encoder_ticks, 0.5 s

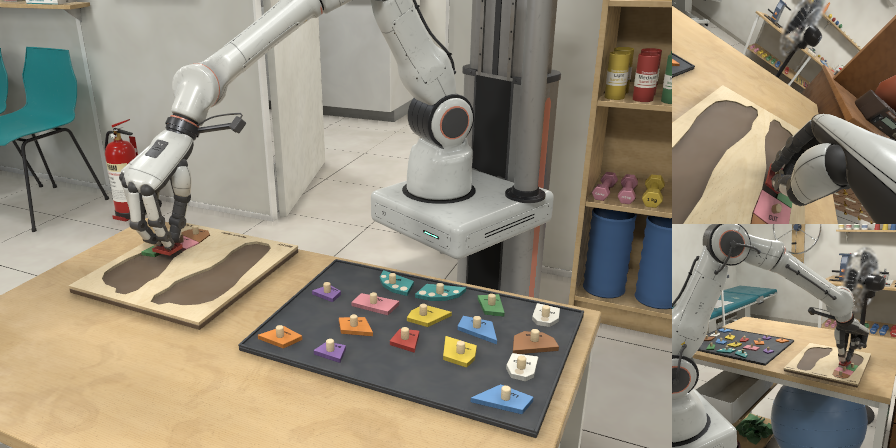R joints 13 21 101 28 33 -64, 707 -66 53, 2 0 -100, 97 26 1, 2, tips 21 53 176, 34 76 179, 9 77 178, -14 58 87, -30 57 79. Torso joints 348. Camera 1140 1083 588, -53 -74 -40, -80 60 -4
2197,2285,3194,2363,2427,1318,2,21,53,176,34,76,179,9,77,178,-14,58,87,-30,57,79,348

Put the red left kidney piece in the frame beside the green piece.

2209,2309,3168,2382,2477,1229,0,22,56,177,33,74,178,8,75,178,-14,58,88,-30,57,79,348
